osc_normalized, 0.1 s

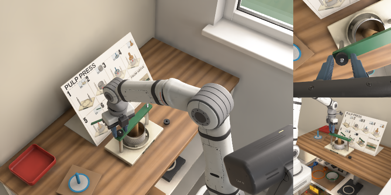R 503 -4 954, -1 0 -100, -31 -95 0, 35. Base. Camera -70 598 2061, 40 -54 -74, -80 -60 1

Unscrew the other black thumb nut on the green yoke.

[0.001, -0.001, -0.005, 0.002, 0.000, -0.350, 0.36, 0.000, 0.000, 0.000]
